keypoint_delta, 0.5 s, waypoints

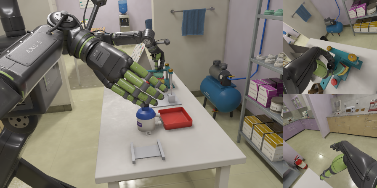R 8 168 444, 70 66 28, 36 0 -93, 96, tips 15 -12 123, 21 106 124, 4 106 125, -13 107 122, -28 104 102. L 85 377 1231, -1 100 1, -47 0 -88, 24, tips 9 -25 125, 29 -59 126, 12 -68 125, -9 -39 66, -21 -39 59. Base. Camera 497, -2 41 91, 100 6 0

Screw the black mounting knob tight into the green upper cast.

R500500500499501500501499501t500500500i500500500r500500500 L500500501494500492501500507t514501500i492488500m486499500r500500500l500500499 B500500500
